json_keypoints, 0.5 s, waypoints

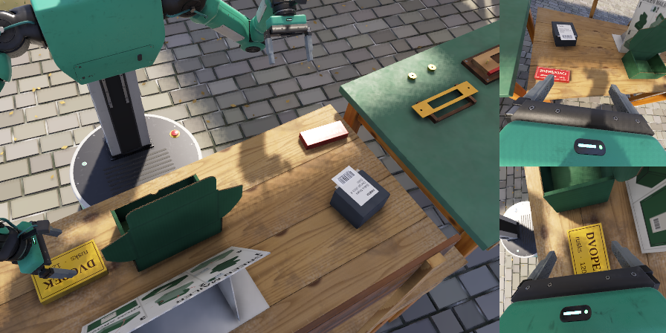R 621 -293 883, -3 51 -86, 100 5 -1, 110. L 364 465 1021, 79 -20 -58, -17 -98 11, 110. Camera 1195 -130 1935, -49 29 -83, 44 90 5
{"right": {"points": [624.7, -354.8, 985.5, 555.8, -296.6, 883.0, 685.6, -289.7, 882.1]}, "left": {"points": [268.9, 488.5, 1090.9, 353.1, 401.1, 1028.5, 374.7, 528.5, 1014.5]}}

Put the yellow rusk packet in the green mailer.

{"right": {"points": [644.3, -374.6, 972.5, 574.1, -324.4, 866.8, 703.6, -313.1, 866.1]}, "left": {"points": [268.7, 488.6, 1091.0, 352.9, 401.2, 1028.7, 374.5, 528.6, 1014.7]}}
